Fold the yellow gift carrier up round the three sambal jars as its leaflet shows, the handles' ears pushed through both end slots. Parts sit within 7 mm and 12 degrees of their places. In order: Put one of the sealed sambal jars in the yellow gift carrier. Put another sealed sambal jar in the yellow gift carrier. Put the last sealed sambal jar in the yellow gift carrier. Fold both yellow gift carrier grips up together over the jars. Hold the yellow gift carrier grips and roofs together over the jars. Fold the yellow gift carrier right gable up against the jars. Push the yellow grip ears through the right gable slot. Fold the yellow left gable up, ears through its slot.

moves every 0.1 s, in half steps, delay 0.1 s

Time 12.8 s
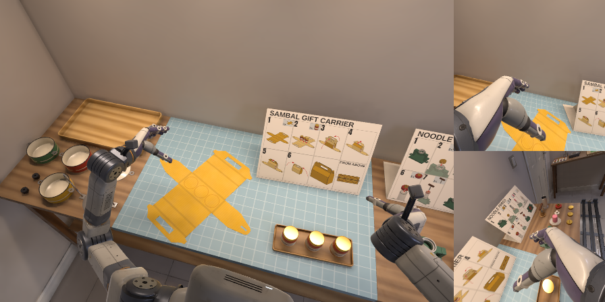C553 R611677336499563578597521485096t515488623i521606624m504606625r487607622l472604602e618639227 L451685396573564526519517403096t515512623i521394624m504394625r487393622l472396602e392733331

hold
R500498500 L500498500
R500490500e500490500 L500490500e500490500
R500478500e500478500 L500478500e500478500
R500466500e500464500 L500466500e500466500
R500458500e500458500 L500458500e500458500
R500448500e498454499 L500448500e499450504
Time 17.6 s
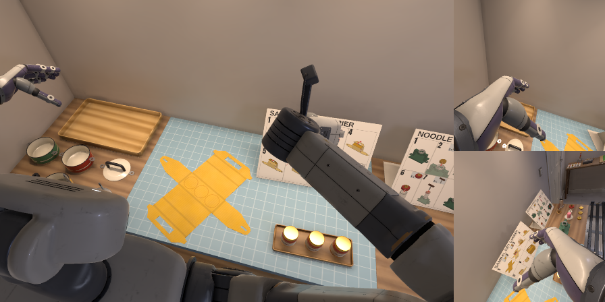C553 R545623363491563577598520495096t515488623i521606624m504606625r487607622l472604602e564585255 L379632405570563533530517406096t515512623i521394624m504394625r487393622l472396602e329679335

hold
hold
hold
hold
hold
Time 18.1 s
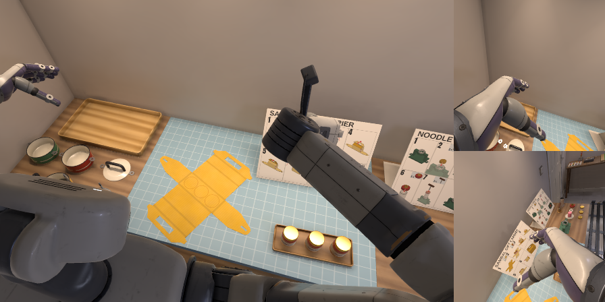C553 R547624363490563577598521495096t515488623i521606624m504606625r487607622l472604602e565585255 L381631405569564534530517406096t515512623i521394624m504394625r487393622l472396602e329679334

hold
hold
hold
hold
hold
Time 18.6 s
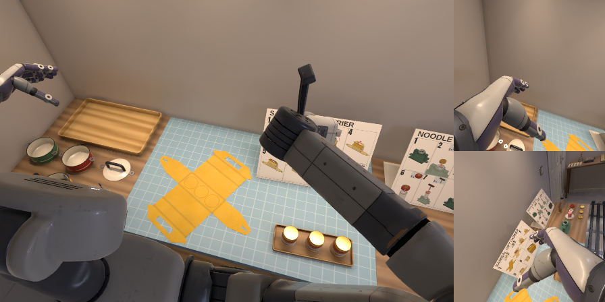C553 R546624363490563577598521495096t515488623i521606624m504606625r487607622l472604602e564585255 L381631405569564533530517406096t515512623i521394624m504394625r487393622l472396602e329679335

hold
R498506503498496499500
R497514508496490499500
R494526515494484498500e522522517
R491536523492476497500e532534524
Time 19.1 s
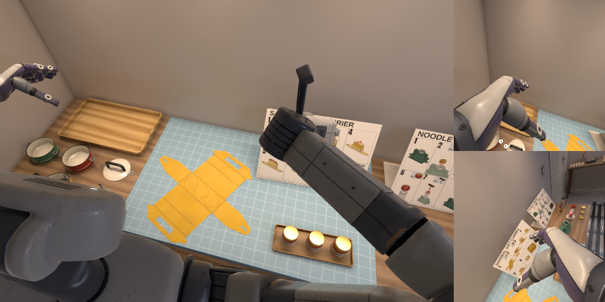C553 R545625364487565575598520499096t515488623i521606624m504606625r487607622l472604602e566587257 L380631405569564533530517406096t515512623i521394624m504394625r487393622l472396602e329679335

R488548528489468495500e538544529
R486558531487462494500e542554531
R484568530489458495500e545568533
R482578529490454493500e549582531
R481584524491450492500e547596530
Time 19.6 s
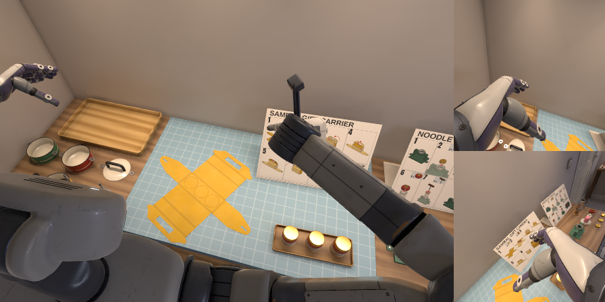C553 R541640371469572562595517528096t515488623i521606624m504606625r487607622l472604602e577602265 L380632405569564533530517406096t515512623i521394624m504394625r487393622l472396602e329679335

R484590520494448491500e543608522
R487596515497450491500e537616513
R492602509501450488500e530624499
R496604499505452486500e520630485
R502604489507456483500
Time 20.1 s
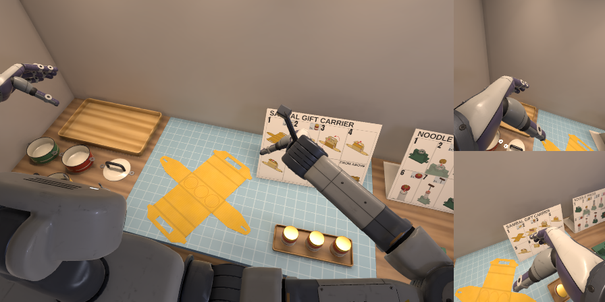C553 R537661374454578543578512562096t515488623i521606624m504606625r487607622l472604602e585624268 L380632405569564533530517406096t515512623i521394624m504394625r487393622l472396602e329679334

R508608481509462480500e498628457
R514606473510466478500e486620442
R519606462510470475500e474610431
R524604454509476472500e464600422
R529598447509480470500e456586416
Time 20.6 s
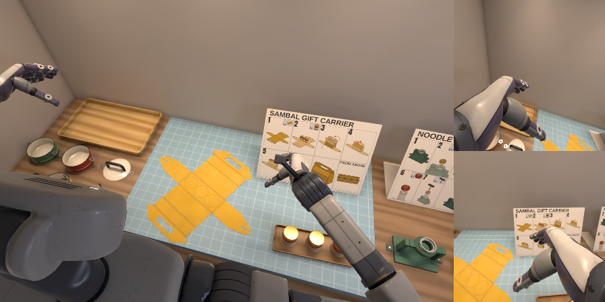C553 R540688369455583533553495585096t515488623i521606624m504606625r487607622l472604602e583655256 L380632405569564533530517406096t515512623i521394624m504394625r487393622l472396602e329679334

R531592441507484468500e450570414
R531588437505486467500e445556414
R531578434503488468500e443542420
R531570434499492470500e444532425
R527558439498494472500e448522435
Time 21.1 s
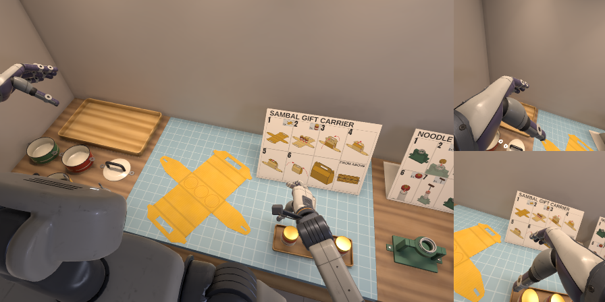C553 R549713352476592533535477591096t515488623i521606624m504606625r487607622l472604602e568674231 L380631405569564533530517406096t515512623i521394624m504394625r487393622l472396602e329679335

R523548445496494473500e454514444
R518540452496494478500e461506454
R514530461497496483500e471502465
R511520474498498489500e480500476
R506510487e489502488
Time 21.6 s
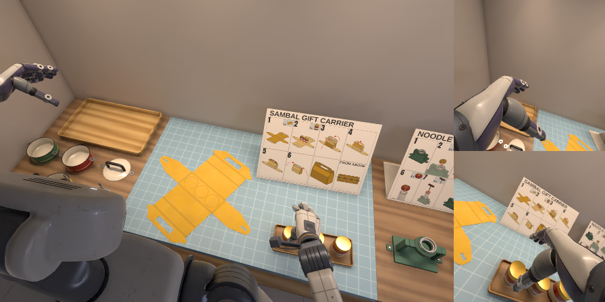C553 R554724340492595530527473593096t515488623i521606624m504606625r487607622l472604602e559675221 L380631405569564534530517406096t515512623i521394624m504394625r487393622l472396602e329679334

R503502495
hold
hold
hold
R499512502t500509501i500491501m500491500r500491500l500493504
R499526504498500499500t500512501i500488501m500488500r500488500l500491505
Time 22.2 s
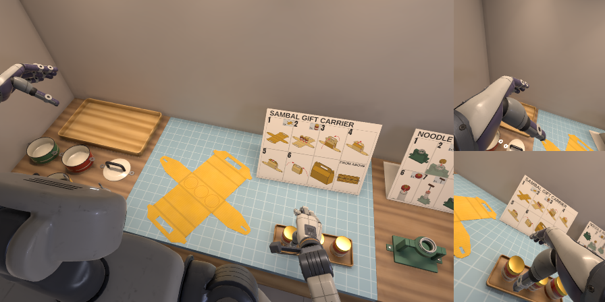C553 R555725338494595529526473593096t515488623i521605624m504606625r487606622l472604602e558676220 L380631405569564533530517406096t515512623i521394624m504394625r487393622l472396602e329679335

R500544507t500507501i500489500m500488500r500488500l501491504
R500556507t500505500i500496500m500495500r500495500l501496502
R500562507t500504500m500499500r500497500l500498501
R500558507t500517501i500493501m500497500
R497554508t500505500i500497500m500498500
